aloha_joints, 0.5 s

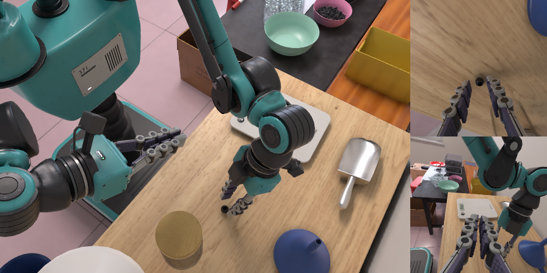R joints 27 37 156 67 100 -95, 490 -151 236, 25 89 -38, 96 -26 0, 4. L joints -21 63 133 16 94 77, 602 -117 41, -17 -24 -96, 82 -57 0, 29. Torso joints 203. Camera 706 -356 710, -31 43 -85, 81 58 0
[-0.365, 1.100, 2.320, 0.287, 1.640, 1.339, 0.25, 0.467, 0.638, 2.730, 1.175, 1.753, -1.652, 0.04, 0.203]

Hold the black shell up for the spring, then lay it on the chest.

[-0.369, 1.149, 2.314, 0.280, 1.668, 1.248, 0.25, 0.467, 0.638, 2.730, 1.175, 1.753, -1.652, 0.04, 0.203]
